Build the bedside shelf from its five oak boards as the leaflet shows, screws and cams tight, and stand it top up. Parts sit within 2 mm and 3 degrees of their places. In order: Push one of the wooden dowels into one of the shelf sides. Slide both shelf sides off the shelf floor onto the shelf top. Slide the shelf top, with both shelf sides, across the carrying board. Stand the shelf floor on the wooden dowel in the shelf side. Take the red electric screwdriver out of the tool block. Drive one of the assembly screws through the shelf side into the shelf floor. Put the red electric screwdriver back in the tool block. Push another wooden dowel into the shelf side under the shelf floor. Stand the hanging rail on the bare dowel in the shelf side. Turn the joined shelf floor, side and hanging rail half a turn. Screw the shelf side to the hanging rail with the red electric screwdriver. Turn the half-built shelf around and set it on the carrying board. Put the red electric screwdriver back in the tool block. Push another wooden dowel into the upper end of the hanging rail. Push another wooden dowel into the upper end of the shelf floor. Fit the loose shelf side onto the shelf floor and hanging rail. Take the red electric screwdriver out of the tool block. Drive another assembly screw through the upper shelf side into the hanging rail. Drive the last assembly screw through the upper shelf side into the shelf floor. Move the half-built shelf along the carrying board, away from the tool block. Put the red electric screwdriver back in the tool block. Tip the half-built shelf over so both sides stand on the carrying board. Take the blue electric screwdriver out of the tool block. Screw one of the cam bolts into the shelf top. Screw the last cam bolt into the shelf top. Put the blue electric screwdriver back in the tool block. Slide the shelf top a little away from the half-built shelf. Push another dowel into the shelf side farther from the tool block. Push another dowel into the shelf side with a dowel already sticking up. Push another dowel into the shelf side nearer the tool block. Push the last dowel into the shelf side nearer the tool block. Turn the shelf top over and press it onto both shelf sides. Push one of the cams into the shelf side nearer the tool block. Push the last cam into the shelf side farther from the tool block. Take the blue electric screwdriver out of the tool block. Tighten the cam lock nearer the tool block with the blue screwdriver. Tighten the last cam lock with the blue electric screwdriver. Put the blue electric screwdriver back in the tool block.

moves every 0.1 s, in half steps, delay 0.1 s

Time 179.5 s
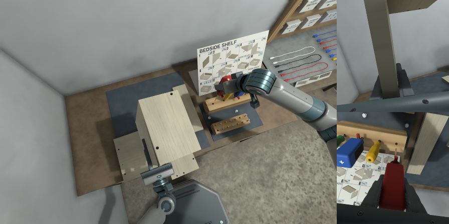C570 R565676348485588544405500469042e648639282 L478679284468494595594511532018e444688155

L505536472494502473500
L503540485499502487500
L502544495
L501544497
L501542497
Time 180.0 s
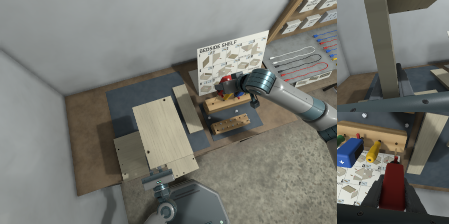C570 R565677348485588544405500469042e648639282 L479689281469501595595500531018e445688151

L501538497e506502503
L500524496e505502504
Le501502506
hold
hold
